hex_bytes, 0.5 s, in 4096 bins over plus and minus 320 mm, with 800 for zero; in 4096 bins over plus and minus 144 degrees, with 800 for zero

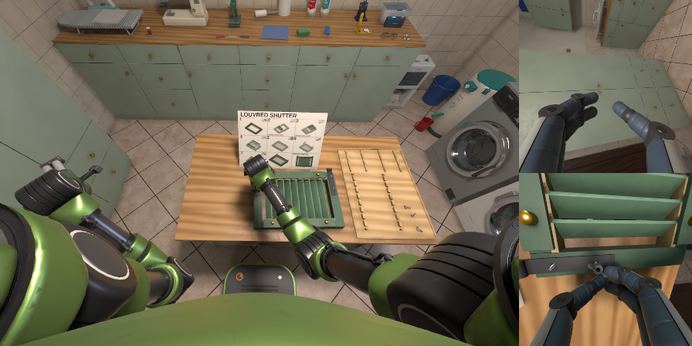R -21 849 402, -1 98 -19, 10 -19 -98, 0, tips 0 -5 145, 12 7 146, -12 4 145. L -582 509 302, -71 26 66, 16 96 -21, 20, tips 0 19 146, 12 -18 147, -12 -18 147. Base. Camera 931, 0 87 49, 100 0 0

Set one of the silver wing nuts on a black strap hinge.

8047F384C800800800FFF800800800800800800800800800800800800800800800D77800800800800800800800800800800800800
